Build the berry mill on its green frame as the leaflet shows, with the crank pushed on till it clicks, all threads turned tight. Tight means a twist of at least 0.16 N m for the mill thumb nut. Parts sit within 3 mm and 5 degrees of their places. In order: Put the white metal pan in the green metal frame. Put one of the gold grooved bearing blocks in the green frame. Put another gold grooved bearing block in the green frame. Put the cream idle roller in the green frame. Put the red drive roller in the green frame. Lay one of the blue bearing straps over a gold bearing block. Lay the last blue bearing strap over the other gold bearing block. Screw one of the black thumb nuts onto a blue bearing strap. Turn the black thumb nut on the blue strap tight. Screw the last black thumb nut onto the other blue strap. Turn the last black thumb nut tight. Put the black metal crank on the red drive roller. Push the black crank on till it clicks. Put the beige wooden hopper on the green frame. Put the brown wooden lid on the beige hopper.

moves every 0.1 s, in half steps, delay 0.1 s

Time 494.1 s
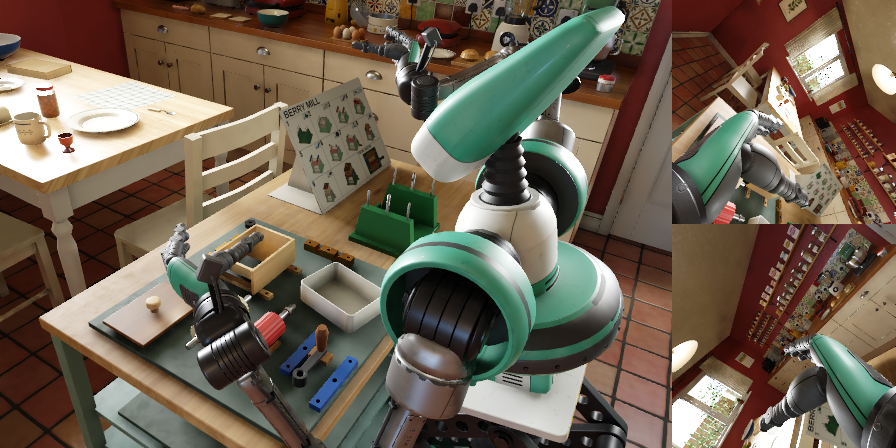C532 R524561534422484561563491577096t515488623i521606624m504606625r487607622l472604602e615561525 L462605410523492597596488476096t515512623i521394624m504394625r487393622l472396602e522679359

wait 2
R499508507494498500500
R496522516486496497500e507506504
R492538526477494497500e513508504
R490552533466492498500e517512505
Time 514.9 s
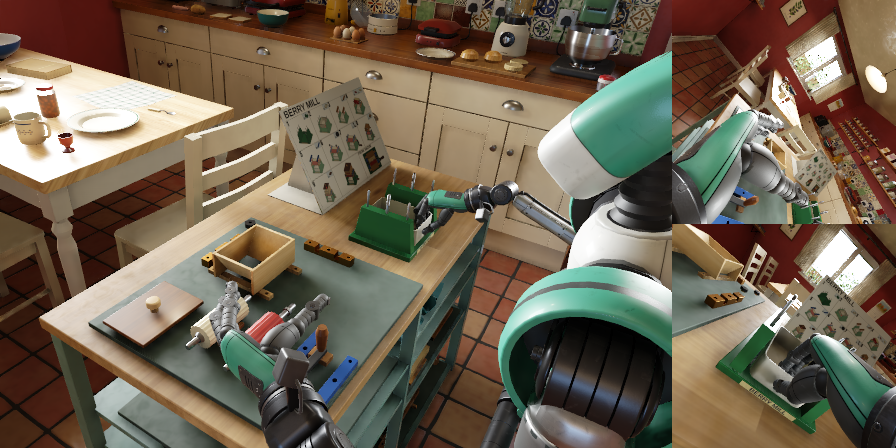C532 R564672530465592516416461538000t515537625i521553626m504552624r487550622l473555609e665655465 L486605377523492597596488476096t515512623i521394624m504394625r487393622l472396602e559669330

Rt500498500i500501500m500502500r500502499l500503500
Rt500498500i500502500m500503500r500503500l500503500
R500500500t500495499i500507499m500506500r500507500l500506500
Rt500490499i500512499m500512500r500513500l500509500
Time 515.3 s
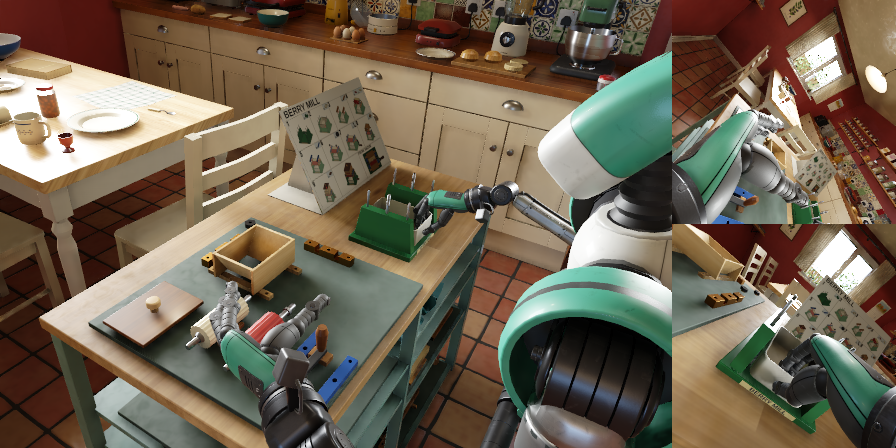C532 R564672530465592516416461538005t515535625i521555626m504555624r487553622l473559609e665655464 L486605377523492597596488476096t515512623i521394624m504394625r487393622l472396602e559669330

Rt500492500i500511500m500511501r500513500l500510500
hold
Rr501504500
hold
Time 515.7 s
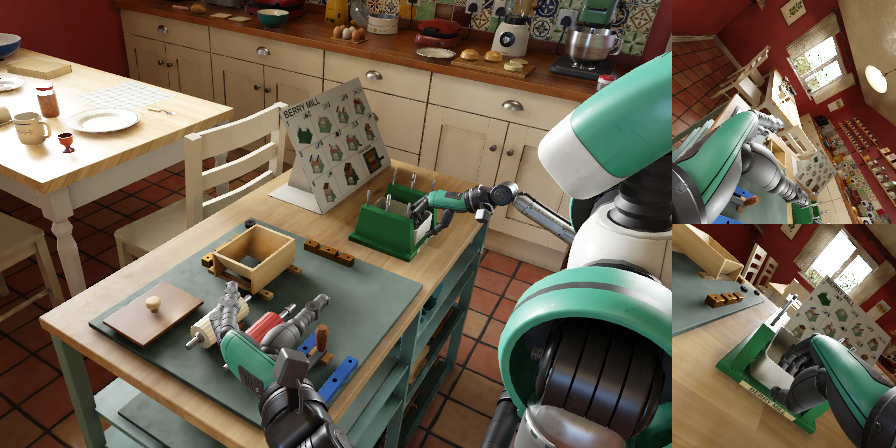C532 R564672530465592516416461538026t515526625i521567626m504567625r487567622l473569609e665655464 L486605377523492597596488476096t515512623i521394624m504394625r487393622l472396602e559669330

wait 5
R500498500
R500494500
R501484499
R501470499
R504452499
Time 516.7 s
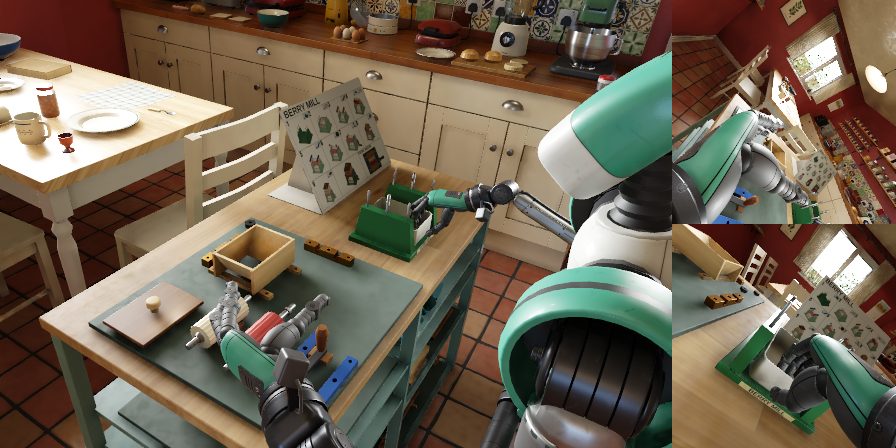C532 R564671530465592516416461538026t515526625i521567626m504567625r488567622l473569609e666655465 L486605377523492597596488476096t515512623i521394624m504394625r487393622l472396602e559669330

R506438497
R508430494
R511430494
R511446494
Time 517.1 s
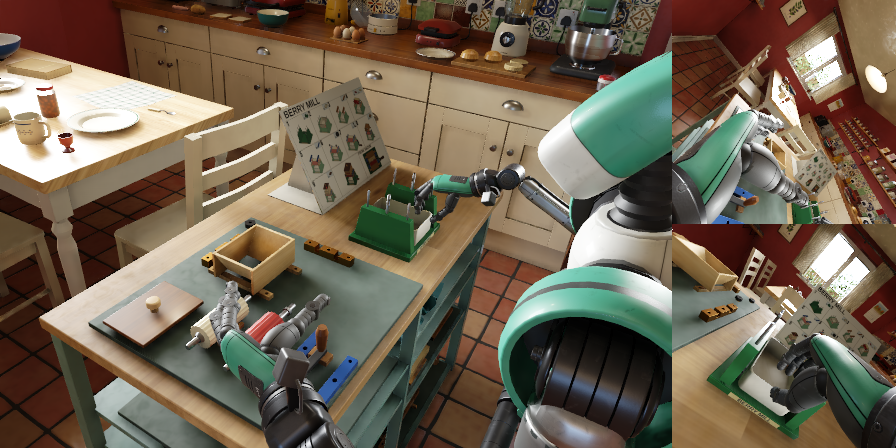C532 R565659530465592516416461538026t515526625i521567626m504567625r488567622l473569609e666653468 L486605377523492597596488476096t515512623i521394624m504394625r487393622l472396602e559669330

R508466494
R504484496
hold
hold
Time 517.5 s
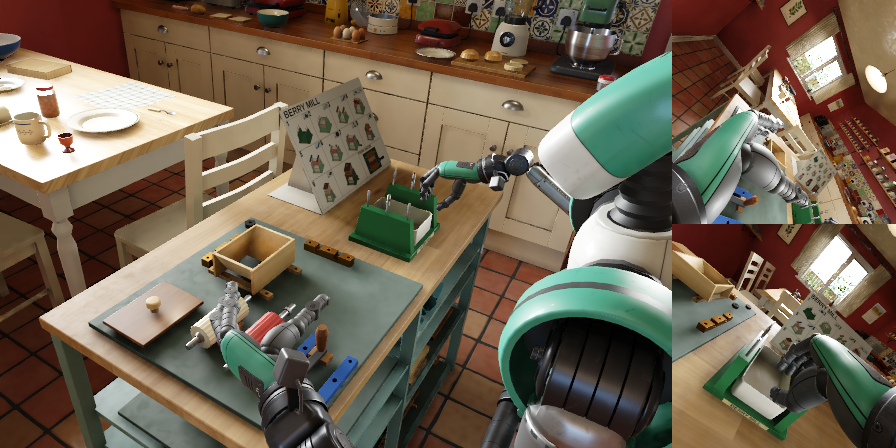C532 R567651528465592516416461538026t515526625i521567626m504567625r488567622l473569609e667651470 L486605377523492597596488476096t515512623i521394624m504394625r487393622l472396602e559669330

hold
hold
hold
R501500501
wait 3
Rt500499500i500502500m500501500
Rt499491501i500512502m500507502r500495497l500499500
Rt499478502i501525502m501519503r501481485l503487495
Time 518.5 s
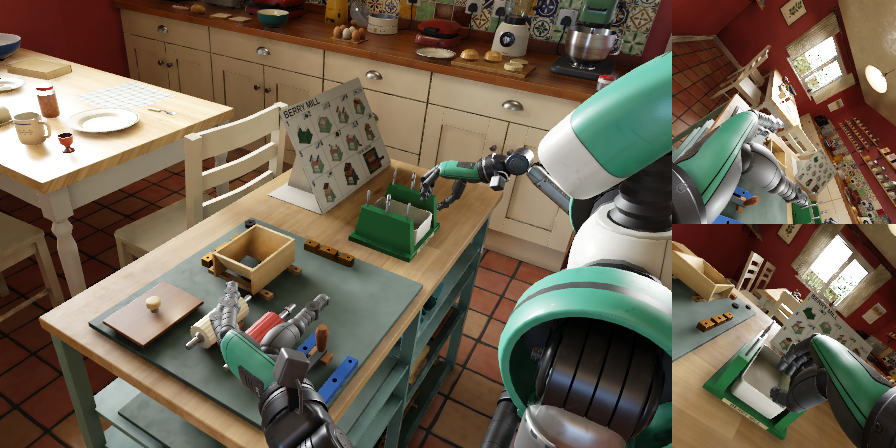C532 R567651529465592516416461538027t515526625i521568626m504568625r488567622l473569609e667651470 L486605377523492597596488476096t515512623i521394624m504394625r487393622l472396602e559669330

Rt500468499i502532499m502531501r502472464l506472480
Rt501471497i502526496m503531498r502479454l506471462
Rm502521497r501492462l502484461
Rr501500483l500498474
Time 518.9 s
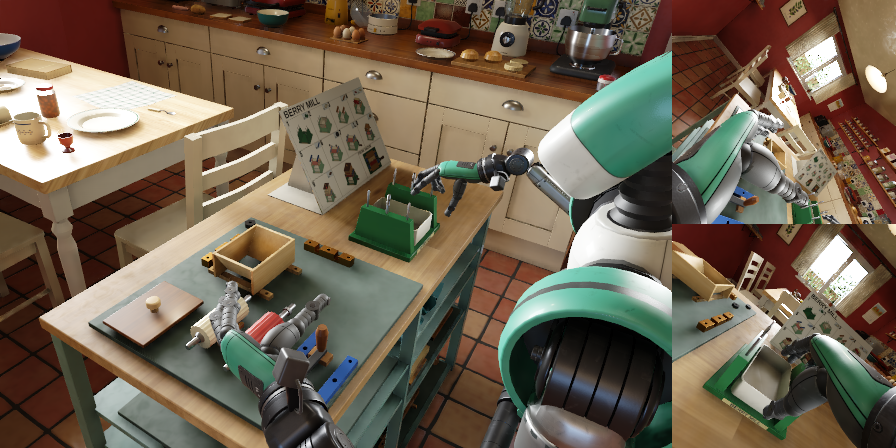C532 R567651529465592516416461538087t515496625i523600626m505597627r490539587l478542588e667651470 L486605377523492597596488476096t515512623i521394624m504394625r487393622l472396602e559669330

Rt500497499r500502494
Rm500501500r500501497l501500498
Rl501500497
Rl501499497
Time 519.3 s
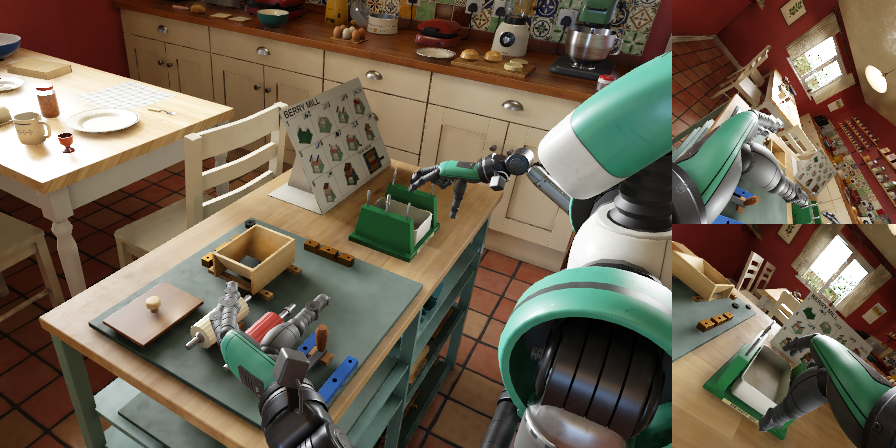C532 R567651529465592516416461538096t516488623i524606624m506606625r490540567l479539563e667651470 L486605377523492597596488476096t515512623i521394624m504394625r487393622l472396602e559669330

Rl500500498
Rl500500499
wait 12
R496490496501496499500t500510501i500490501m500494500
R489480489503492497500t500516501i500484501m500488500
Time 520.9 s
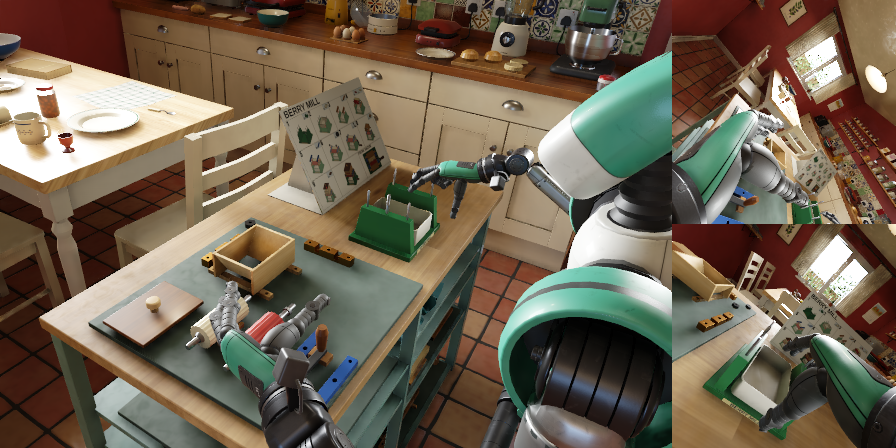C532 R566651528465592516415461537096t515490623i524603625m506605625r490540566l479539560e667651470 L486605377523492597596488476096t515512623i521394624m504394625r487393622l472396602e559669330

R477460480504484496500t500515501i500485501m500487500
R467444471506476494500t499513500i500487500m500488500
R460436464507470493500t499513500i500487500m500488500
R457440461507468493500t500514500i500488500m500488500
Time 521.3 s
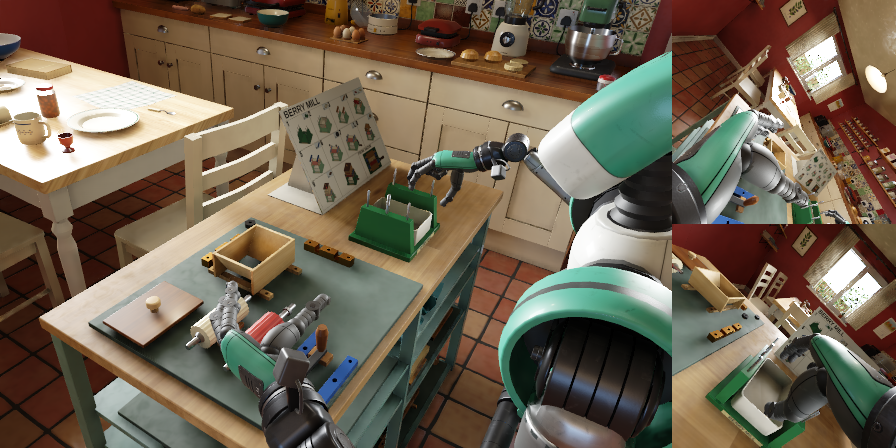C532 R561642524466593515410463524067t515506624i524586625m506591625r490540566l479539560e665647477 L486605377523492597596488476096t515512623i521394624m504394625r487393622l472396602e559669330

R456454462507466493500t500513500i500488500m500488500
R454472464508466491500i500495500m500488500
R453486465508466491500t500502500i500496500m500495500
R450494468507464493500t500502500m500495500
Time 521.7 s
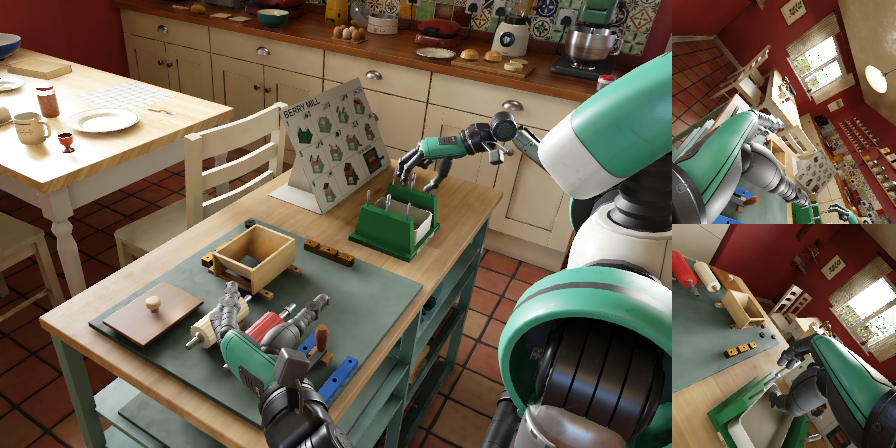C532 R552634516469594513405469500039t515520624i524574625m506576625r490540566l479539560e661637490 L486605377523492597596488476096t515512623i521394624m504394625r487393622l472396602e559669330

R449498472507464493500t500501500i500498500m500499500
R449500475507464493500t501508499i500496499m500496499r500500498l500500498
R449502481507466493500t500501500i500499500m500499500r500499500l500500499
R446504484507466493500t501507498i500496499m500496499r500500499l500500499
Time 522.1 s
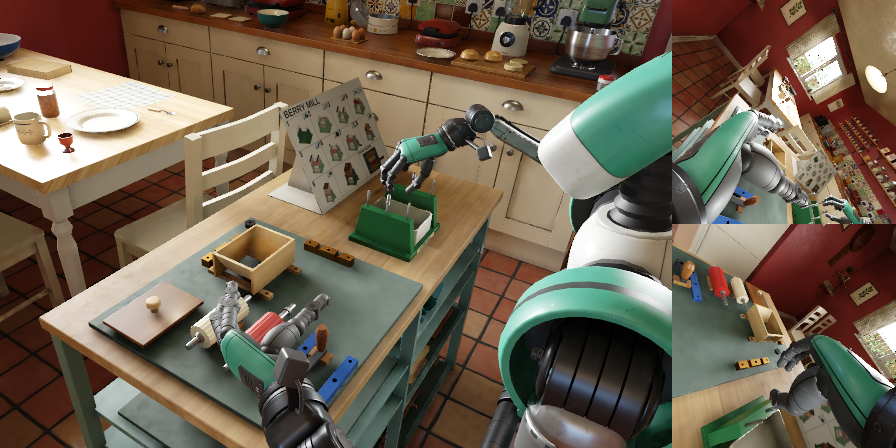C532 R541634510473596510407477471031t515525624i524570625m506572625r490540565l479539559e651625501 L486605377523492597596488476096t515512623i521394624m504394625r487393622l472396602e559669330

R445510485508464491500t500497501i500502501m500500501r500500501l500500501
R443518486510464493500
R442532491508464494500
R441544495507466493500t500498500i500501500
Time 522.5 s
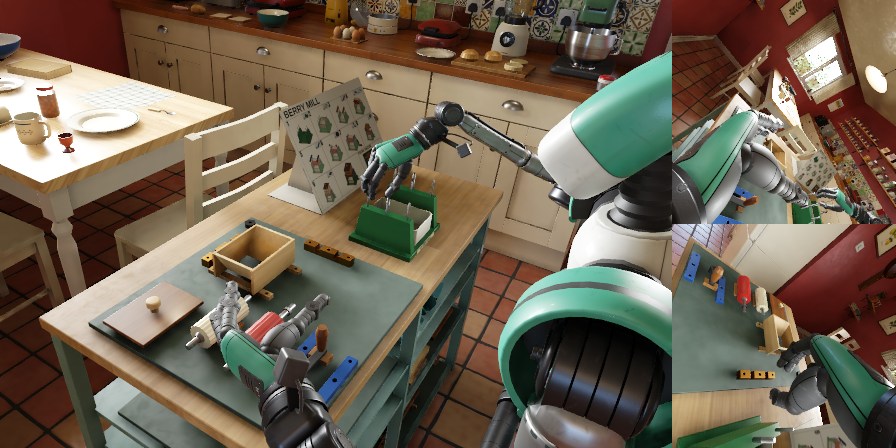C532 R529639507476597509417484447034t515522625i524572626m506572626r490540566l478539559e634628504 L486605377523492597596488476096t515512623i521394624m504394625r487393622l472396602e559669330

R439556496508466491500
R439564499508464491500
R439576502508464491500
R442582505510466493500
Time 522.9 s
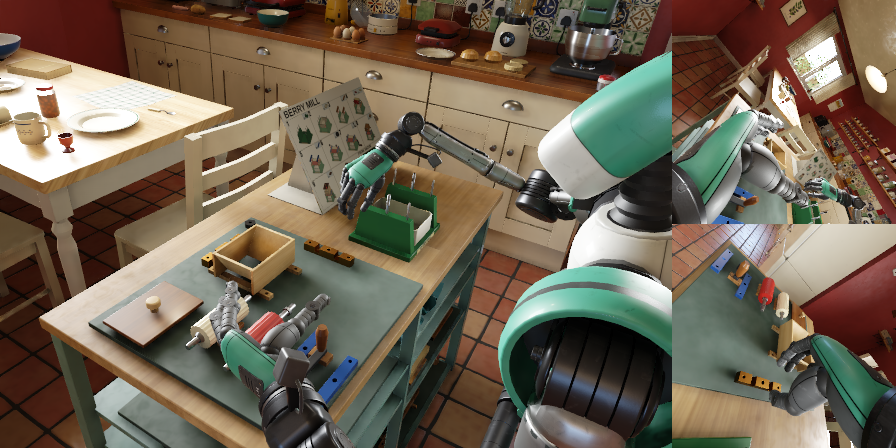C532 R518650507479597509430492429035t515522624i524572626m506572626r490540566l478539560e620631502 L486605377523492597596488476096t515512623i521394624m504394625r487393622l472396602e559669330

R448582505508470494500
R456572505507476496500
R469552503506484497500
R482532502504490499500
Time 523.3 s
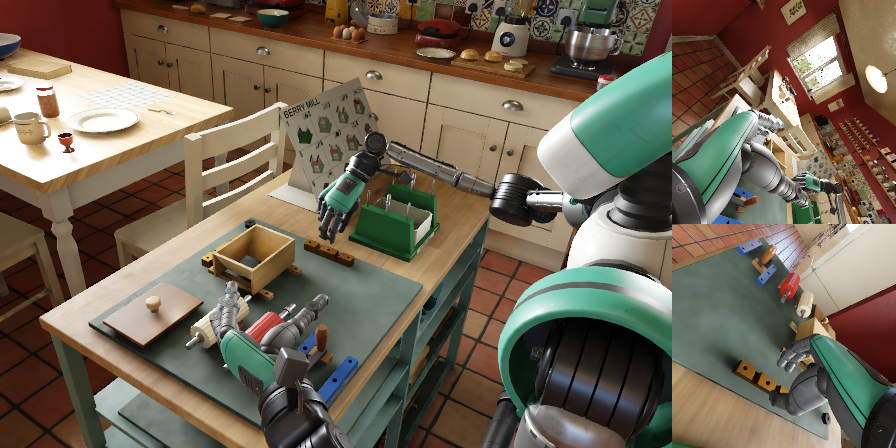C532 R507667508482598510447499415035t515521624i524572626m506572626r490540566l478539560e602631497 L486605377523492597596488476096t515512623i521394624m504394625r487393622l472396602e559669330

R493514501501494499500
hold
hold
hold
R500510500501502501500
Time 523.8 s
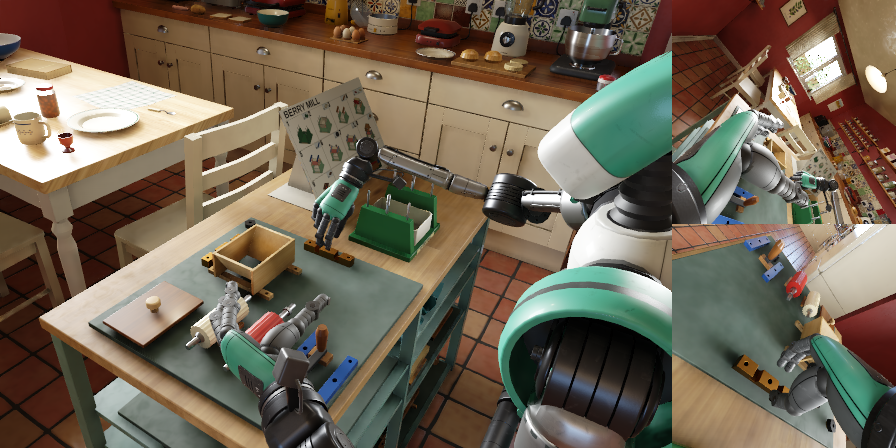C532 R506669508482598510449500414035t515521624i524572626m506572626r490540566l478539560e600631496 L486605377523492597596488476096t515512623i521394624m504394625r487393622l472396602e559669330

R497522500
R496532499501502501500
R496538499
R497534500
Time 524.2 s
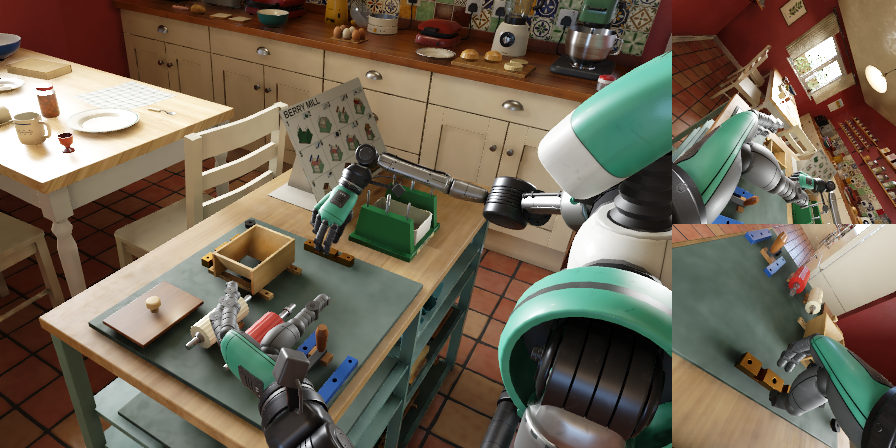C532 R505674508482598511448500415035t515521624i524572626m506572626r490540566l478539560e600632495 L486605377523492597596488476096t515512623i521394624m504394625r487393622l472396602e559669330

R499526501
hold
R500504500
hold
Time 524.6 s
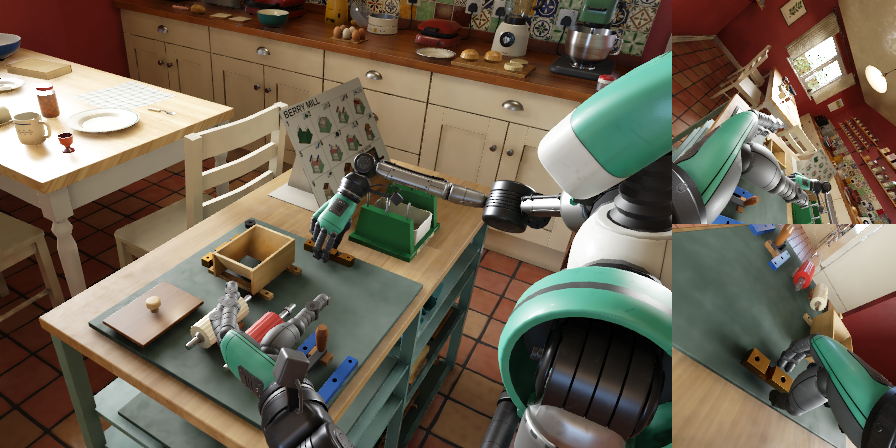C532 R505678509482598511448500415035t515521624i524572625m506572626r490540566l478539560e600634494 L486605377523492597596488476096t515512623i521394624m504394625r487393622l472396602e559669330

hold
Rt500505500i500495500m500494500
hold
Rt500505500i500494500m500494500
Rt500504500i500494500m500494500
Rt500504500i500494500m500494500
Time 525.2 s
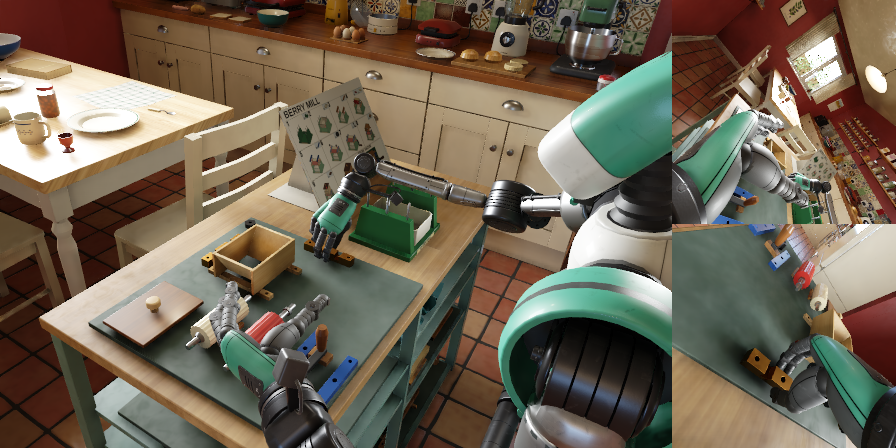C532 R505678509482598511448500415026t515526624i524568626m506566626r490540566l478539560e599634494 L486605377523492597596488476096t515512623i521394624m504394625r487393622l472396602e559669330

Rt500502500i500494500m500494500
Rt500499500i500494500m500499500
Ri500494500
Rt500506499i500497499m500496498
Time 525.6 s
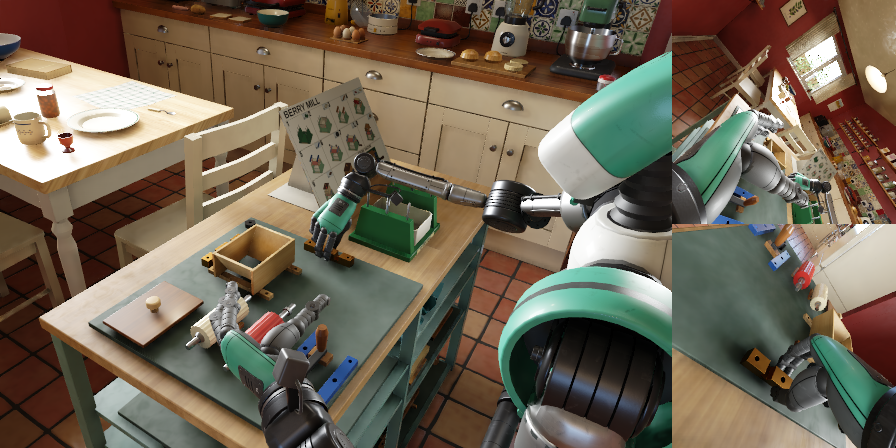C532 R505678508482598511448500415020t515527625i524562626m506562626r490540566l478539560e599634494 L486605376523492597596488476096t515512623i521394624m504394625r487393622l472396602e559669330

Rt501516496i499495498m500492497r500500498l501500498
Rt502523493i498492496m499490495r500500497
Rt502522493i498491497m499490496l501500497
R500496500t502522493i499490496r500500497
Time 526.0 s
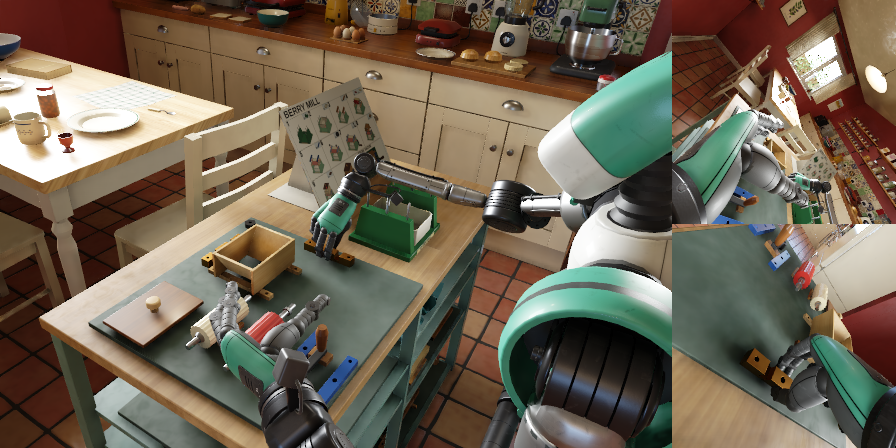C532 R505678509482598511448500415017t515528624i524561626m506561625r490540564l479539558e600634494 L486605377523492597596488476096t515512623i521394624m504394625r487393622l472396602e559669330

R500488500m500489496r500500497l501500498
R500472500l501500498
R500454500r500500497l500500498
R499450499
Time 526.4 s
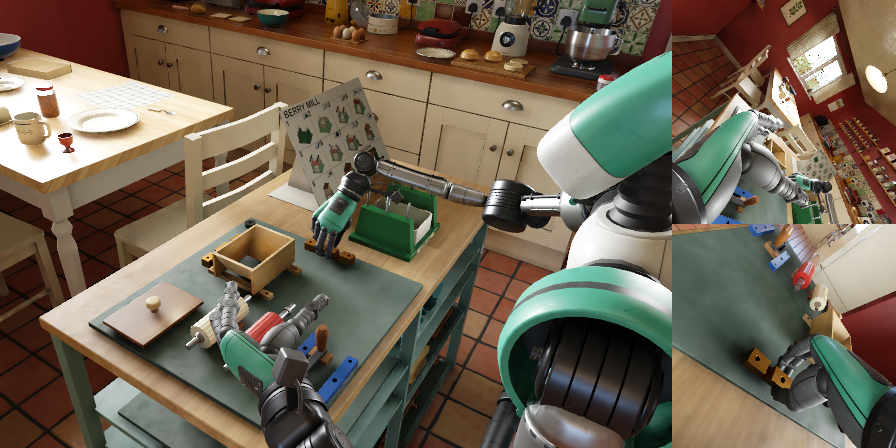C532 R505677509482598511448500415017t515529624i524560625m507560626r490540561l479539555e600633495 L486605377523492597596488476096t515512623i521394624m504394625r487393622l472396602e559669330

R501458499r500501497l500500498
R501474499
R500486500
Ri498491497r499501498l500501498
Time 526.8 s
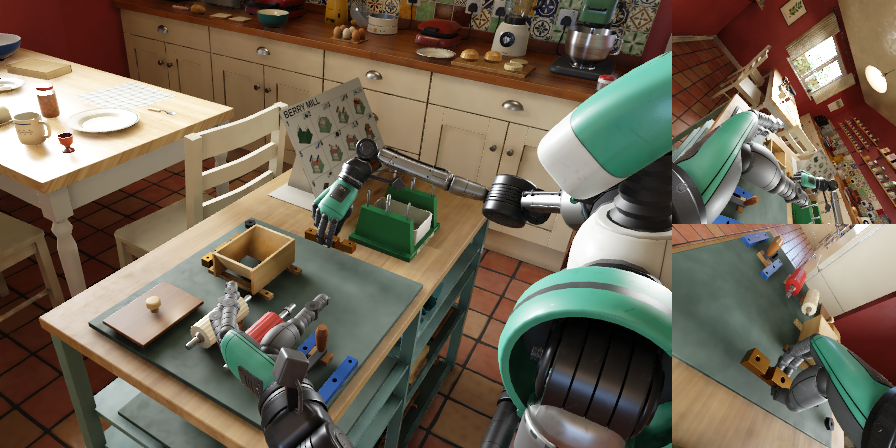C532 R505669509482598511448500415017t516529624i524560625m507560626r491540558l479539553e600631496 L486605377523492597596488476096t515512623i521394624m504394625r487393622l472396602e559669330

hold
hold
Rm499489495r500502499l500501499
R501494499
R504486501
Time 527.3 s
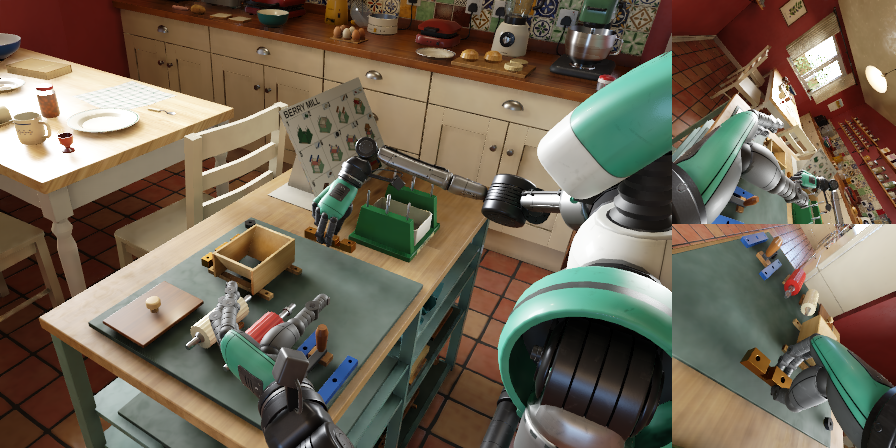C532 R505669509482598511448500415017t516529624i524560625m507560626r490542556l478541551e600631496 L486605377523492597596488476096t515512623i521394624m504394625r487393622l472396602e559669330

R509472503
R514446505
R520422508
R527406512
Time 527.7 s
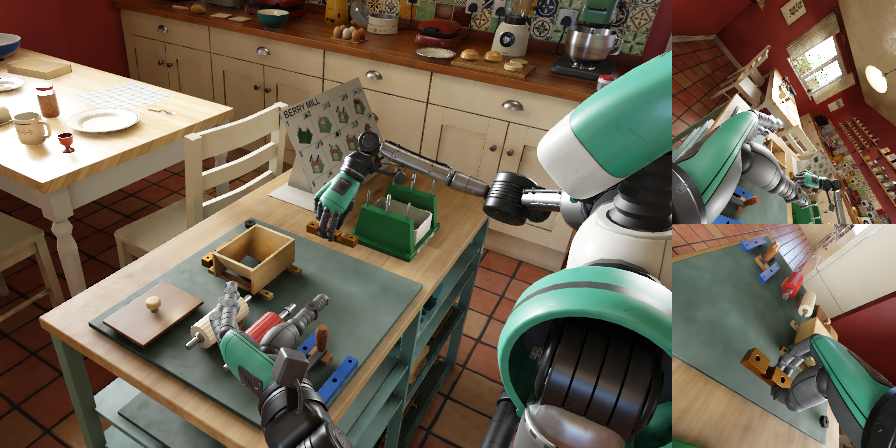C532 R506663509482598511448500415017t516529624i524560625m507560626r490543556l478541551e601630497 L486605377523492597596488476096t515512623i521394624m504394625r487393622l472396602e559669330

R533400515
R538400518501500501500e519462524
R544408521
R548430522
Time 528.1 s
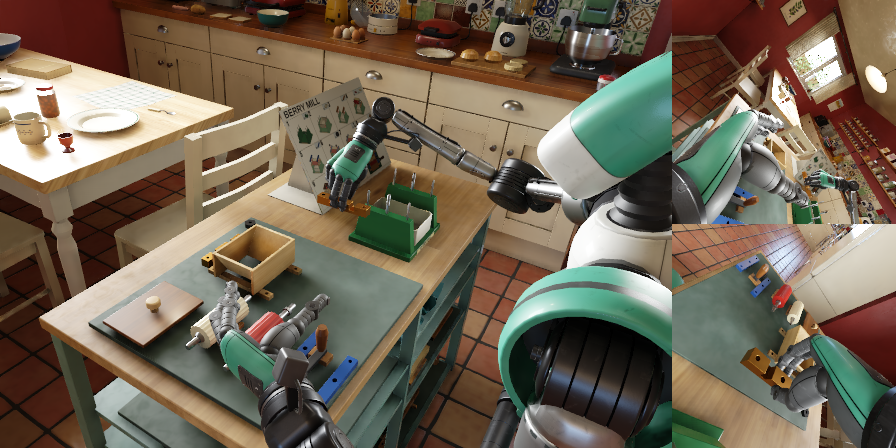C532 R514641513481597512448500415017t516529624i524560625m507560626r490543556l478541551e605622503 L486605377523492597596488476096t515512623i521394624m504394625r487393622l472396602e559668330

R553454523
R560478528
R567492532503500500500
R567502532
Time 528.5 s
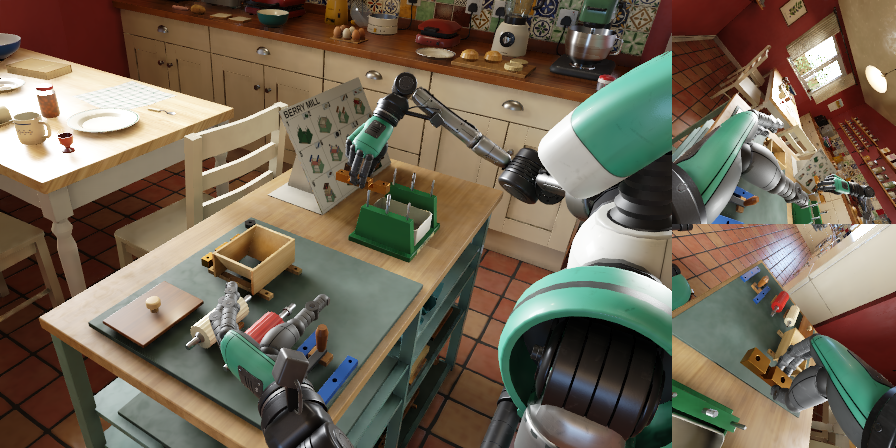C532 R523633518481597512448500415017t516529624i524560625m507560626r490543556l478541551e611620505 L486605377523492597596488476096t515512623i521394624m504394625r487393622l472396602e559668330

R561506529500498500500
R548504525500498500500
R537500519
R524506510
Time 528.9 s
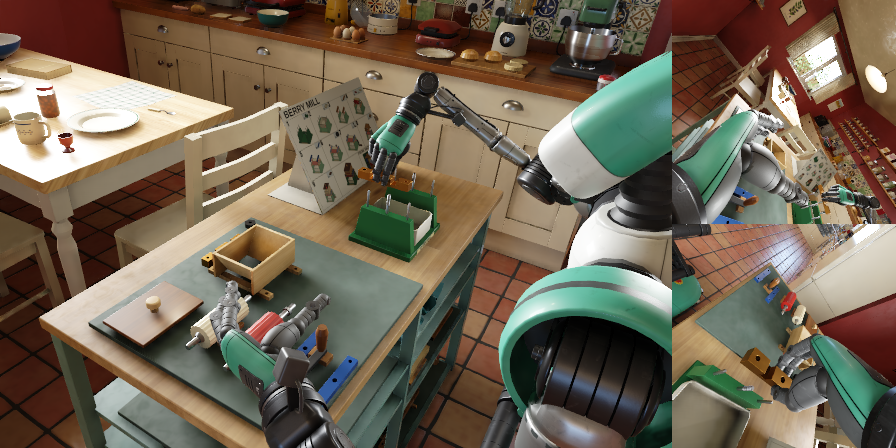C532 R536635524480597513449501414017t516529624i524560625m507560626r490543556l478541551e621621507 L486605377523492597596488476096t515512623i521394624m504394625r487393622l472396602e559668330

R513516504
R504524501
R501524501
R501514499
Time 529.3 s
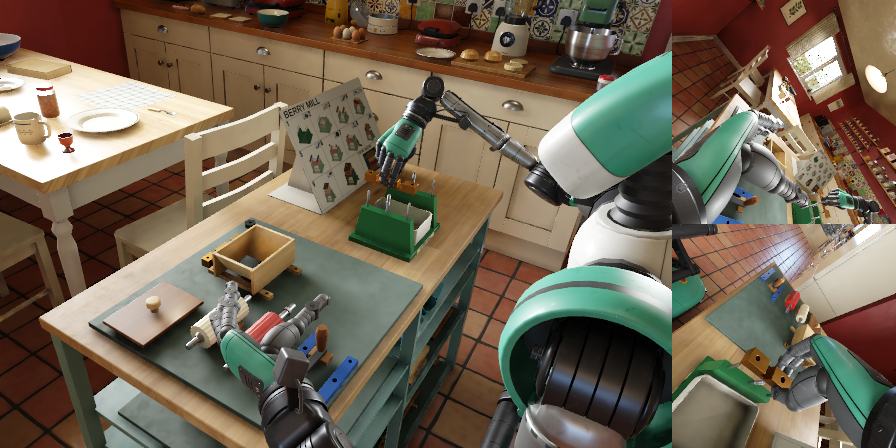C532 R539638526480597513449501414017t516529624i524560625m507560626r490543556l478541551e625622506 L486605377523492597596488476096t515512623i521394624m504394625r487393622l472396602e559668330

R501504499
hold
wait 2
Rt503521493m499488494l500501500
R500494497
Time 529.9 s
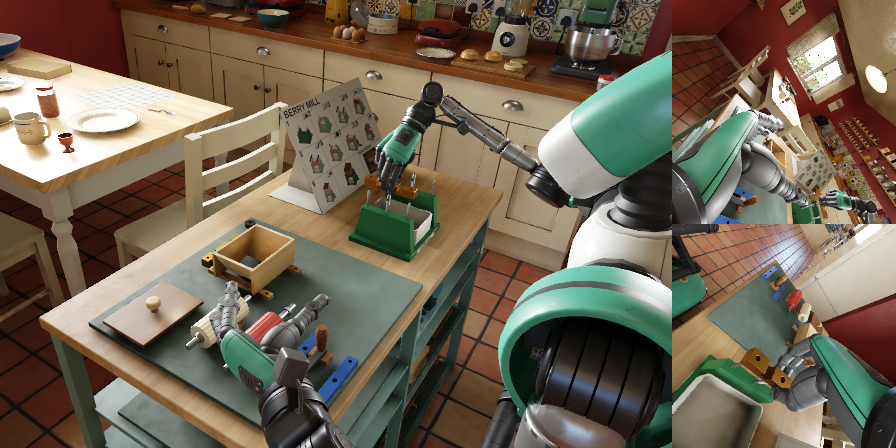C532 R539641526480597513449501414017t516529624i524560625m507560626r490543556l478541551e626623506 L486605377523492597596488476096t515512623i521394624m504394625r487393622l472396602e559668330

hold
hold
hold
R500498500500498500500
